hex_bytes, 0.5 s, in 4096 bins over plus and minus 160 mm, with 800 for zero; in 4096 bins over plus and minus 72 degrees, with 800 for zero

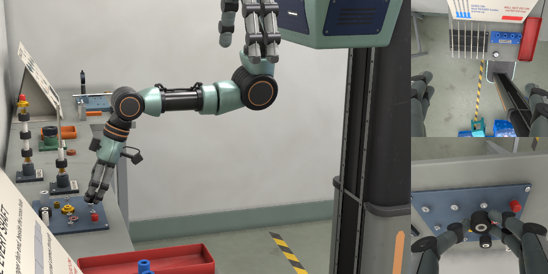R -269 526 1329, -37 92 -10, 25 0 -97, 23, tips 0 -20 145, 12 20 147, -12 20 147. L 49 97 774, 0 100 0, -27 0 96, 126, tips 0 75 145, 12 -74 147, -12 -74 147. Base. Camera 1436, 0 28 96, 100 0 0

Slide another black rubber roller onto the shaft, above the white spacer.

58354544F8558198D7F028007E680D80080D80280080F8068008047FF800800800000800800800800800800800800800800800800
